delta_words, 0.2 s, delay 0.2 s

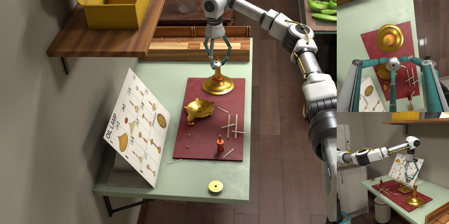R 100 1126 1611, 0 100 -2, 61 -2 -79, 40, tips 0 -25 199, 23 14 199, -23 14 199. Base. Camera 2134, -6 65 76, 100 10 0

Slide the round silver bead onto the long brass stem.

R right 10 up 19 away 69 tipaway 1 close 15t500516495i479487493m521487493 B500500500
